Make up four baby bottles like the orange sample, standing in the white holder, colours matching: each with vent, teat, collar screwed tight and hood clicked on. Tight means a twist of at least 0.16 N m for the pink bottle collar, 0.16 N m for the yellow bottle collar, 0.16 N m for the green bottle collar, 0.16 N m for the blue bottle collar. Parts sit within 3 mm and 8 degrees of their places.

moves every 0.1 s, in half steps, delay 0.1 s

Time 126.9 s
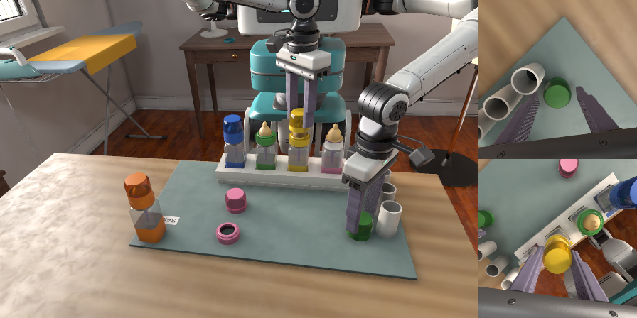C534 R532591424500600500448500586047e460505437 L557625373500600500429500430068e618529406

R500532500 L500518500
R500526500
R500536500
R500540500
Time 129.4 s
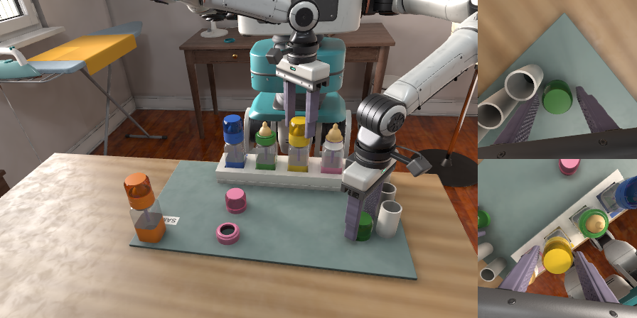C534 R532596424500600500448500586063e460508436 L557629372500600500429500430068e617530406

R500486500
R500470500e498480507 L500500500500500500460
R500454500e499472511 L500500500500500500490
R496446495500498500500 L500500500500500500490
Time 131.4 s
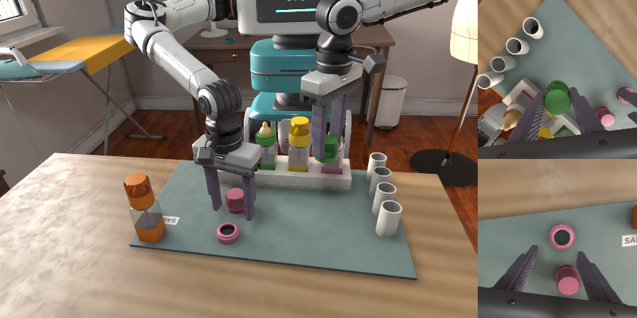C534 R488621378500600501410500544070e447530437 L539590394500600500424500435046e613510408

R486516481 L438462576500508500500
R498504492498498501500 L440462575500506500500
L438464576501506502500
L437470576502508501500
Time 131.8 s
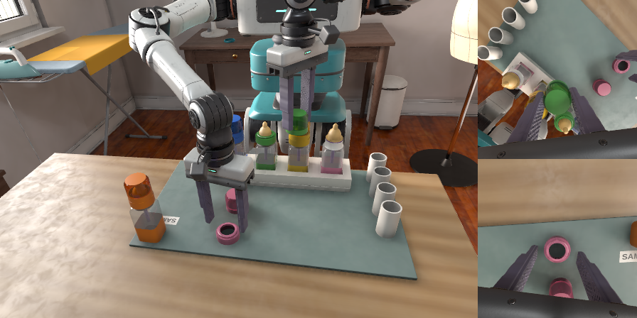C534 R485624375500600501409500540070e449534436 L526582410501600499421500439046e601504409

L437486576502508501500e431482513
L441504571500506500500
L460524549500504500500
L480536524
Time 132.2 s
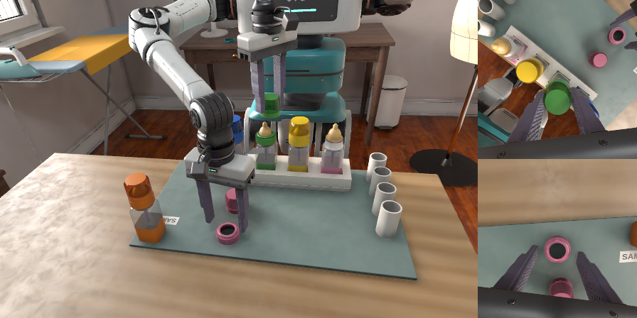C534 R485624375500600500409500540070e448534436 L513580426501600500418500443046e586500412

L494528508
L498510501
hold
hold
R499516498 L499518498
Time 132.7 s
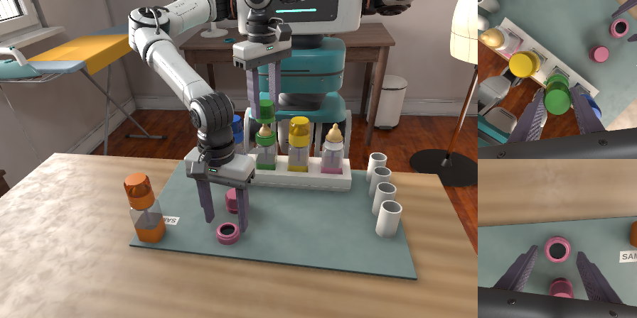C534 R485624375500600500409500540070e448534436 L511585428500600500418500443046e582502411

R499530498 L499538498
R500538500 L500546500
R498534501 L500544500
R501522502 L501536502
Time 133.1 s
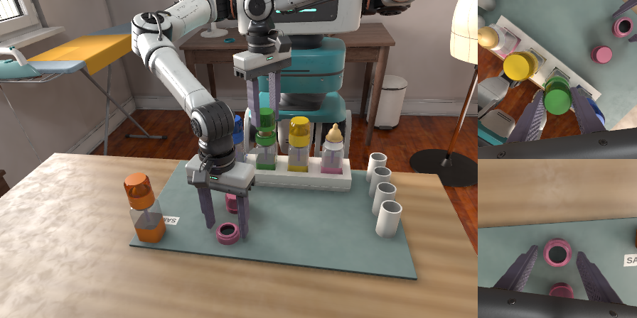C534 R485629375500600500409500540070e450537436 L511591428501600500418501443047e581505410

L500528500
L500530500
L500538500
L500530500
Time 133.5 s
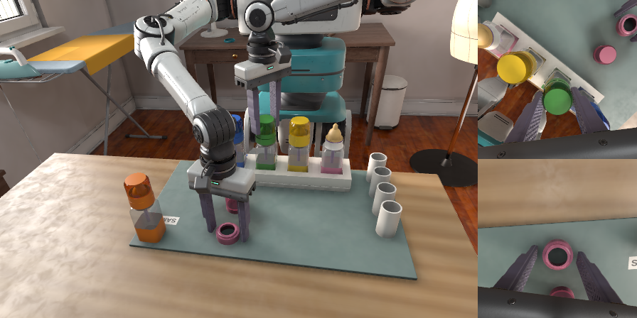C534 R485632375500600500409500540070e450538436 L511596428501600500418501443050e580508410

L502526499
L502518499
L502506499
L502496499
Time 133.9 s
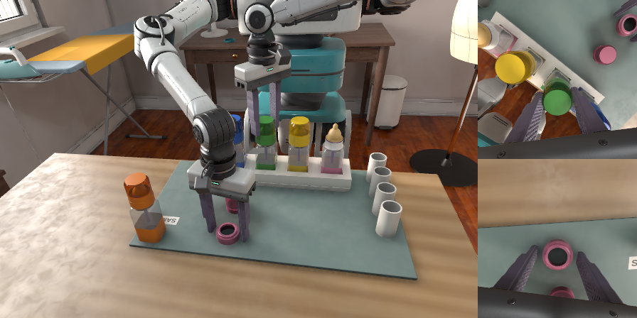C534 R485632375500600500409500540070e450539436 L511596428500600500418500443050e580508410

L500488500
L500488500
hold
hold
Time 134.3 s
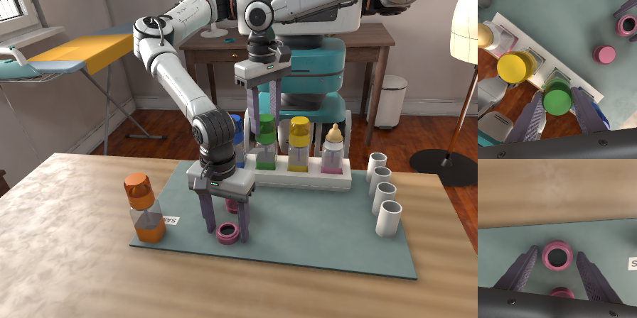C534 R485632375500600500409500540070e450539436 L511595428500600500418500443050e581507410

L500504500
L500510500500500500514
L500510500
hold
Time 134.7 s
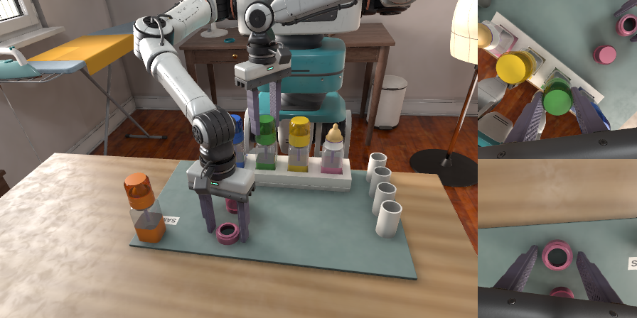C534 R485632375500600500409500540070e450538436 L511596428500600500418500443050e581508410

hold
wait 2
R500500500500500500460
R500502500500500500460
R500502500500500500460
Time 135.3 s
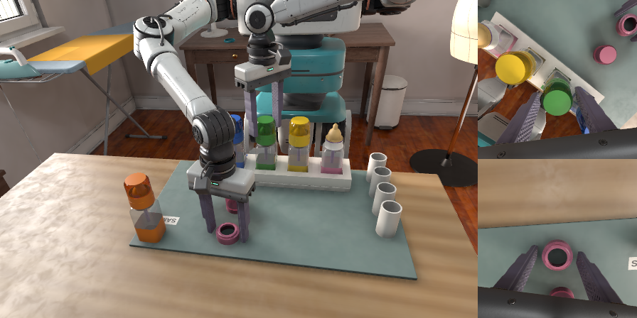C534 R485632375500600500409500540070e450538436 L511596428500600500418500443064e580508410

hold
L500498500
R500500500500500500460 L500484500
R500500500500500500490 L500468500
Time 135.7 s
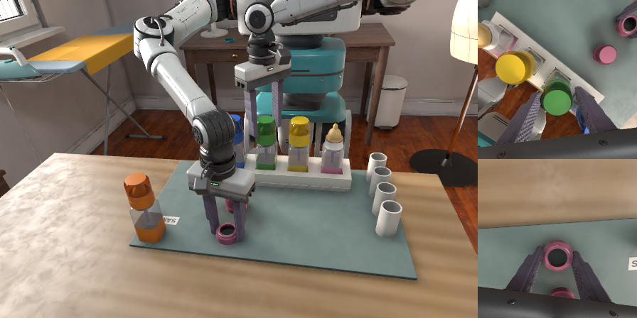C534 R485632375500600500409500540051e450539436 L511596428500600500418500443064e580508410

R500500500500500500490 L500454500e509472508
R500500500500500500490 L505446495
L529458469
R500496500 L554478441
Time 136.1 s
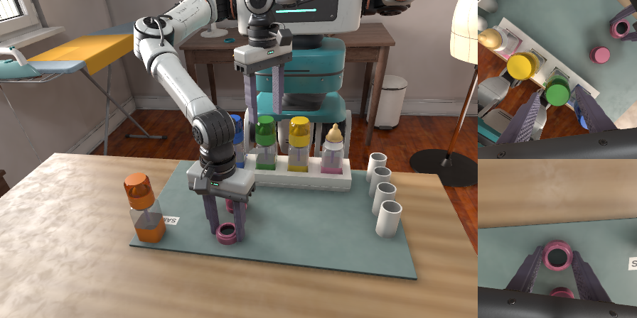C534 R485632375500600500409500540051e450539436 L512586427500600500418500443064e583503411

R504478501500498500500 L568494424
R510454505500494500500 L573500421
R524432518500484500500 L573500421
R544422529500474500500 L573502419e573506502
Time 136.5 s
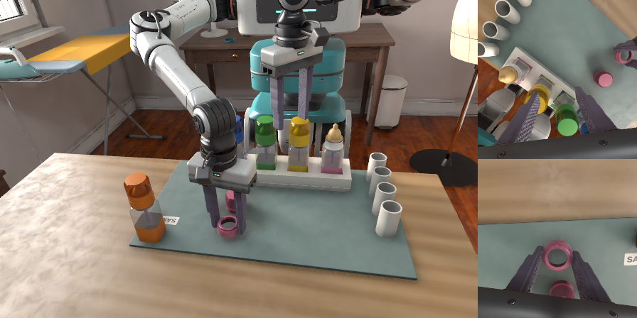C534 R487625376500600500407500537051e449536436 L527584411500600500418500443064e599504409

R559424537502466501500 L573502419
R565434544502460501500 L573502419
R572442548502458499500e515458496 L573504419
R577448551502456499500 L573502419
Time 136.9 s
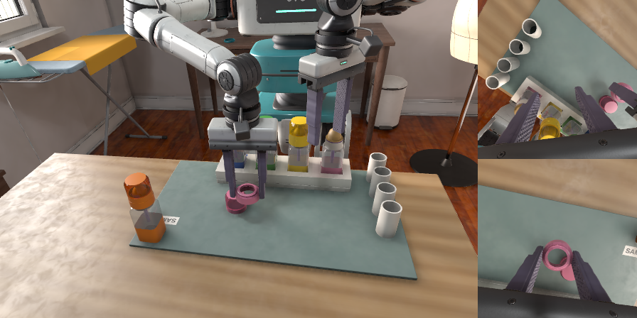C534 R500609384499600499401500511051e448526437 L543585393500600501418500443064e614507409

R577450553502454499500 L573502419
R577452553502454499500 L574504418
R577452551500454500500 L573502419
R577452551500454500500 L569502422
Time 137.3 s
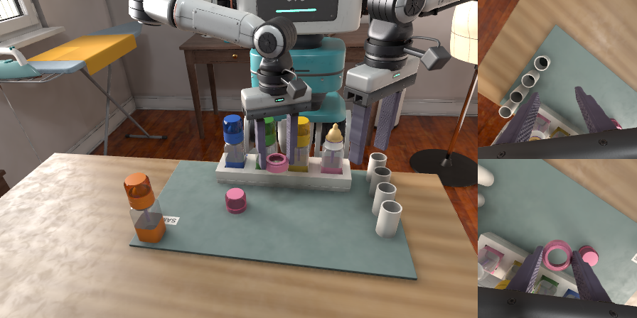C534 R516598396500600500403499476051e453518435 L559585375500600501418500443064e624510411

R577452551502454499500 L557502436
R577452551502454499500 L543500452
R577454553502454499500 L522500475
R579458552500454500500
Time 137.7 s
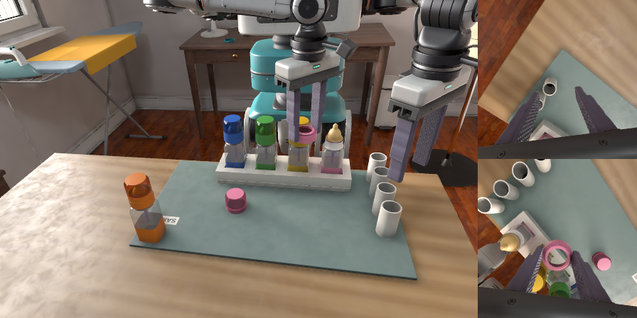C534 R533588407499600500417499444051e462513433 L570585363500600501418500443064e627513411

R581472552500452500500
R577490551502454499500
R554516537501468498500
R528534519499484498500
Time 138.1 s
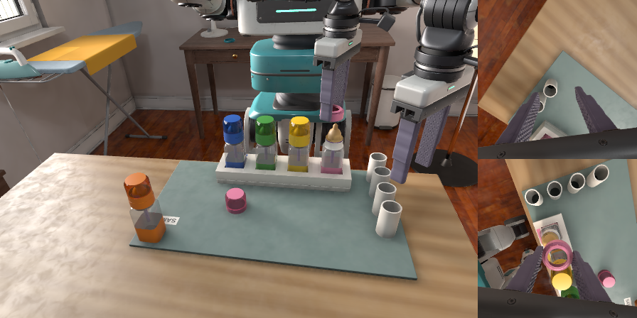C534 R550583418499600500441500419051e476511432 L570585362500600500418500443064e627513411

R510526507499494498500
R502510501
hold
hold
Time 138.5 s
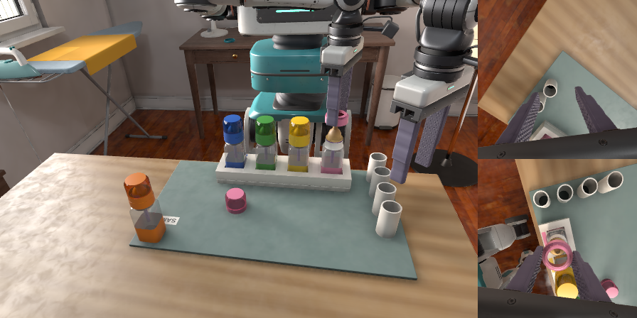C534 R552588420500600500445500417051e478513431 L570585362500600500418500443064e627513411

R498522499e502504499
R498542499 Le498494501
R500548500
R502546501
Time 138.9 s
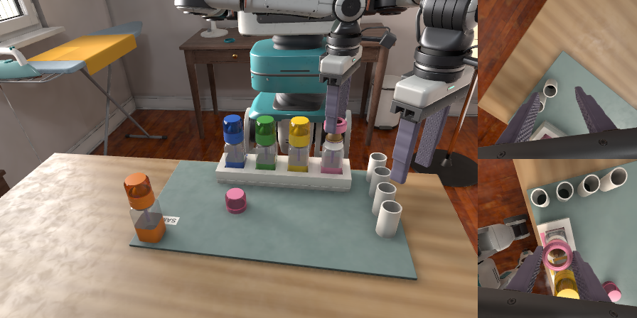C534 R552593419500600500445500417051e478515431 L570585362500600500418500443064e627513411

R500540500
R500532500
R500518500
hold
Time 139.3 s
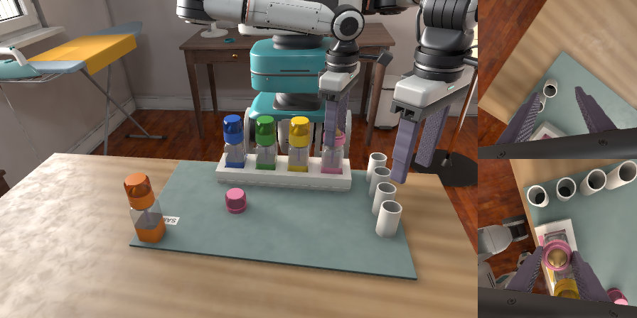C534 R552601420500600500445500417051e479519430 L570585363500600500418500443064e627513411

hold
R500504500500544500500
R500504500500588500500
R500504500500606500500
R500504500500608500500
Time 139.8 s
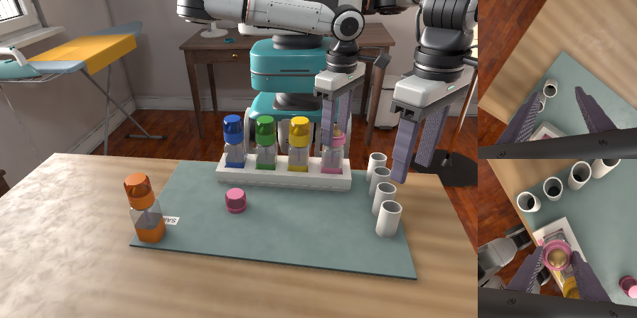C534 R552601420500600500421500438051e479519430 L570585363500600500418500443064e627513411

R500504500500608500500e505484503
R500504500500608500500
R500504500500608500500
R500502500500608500500
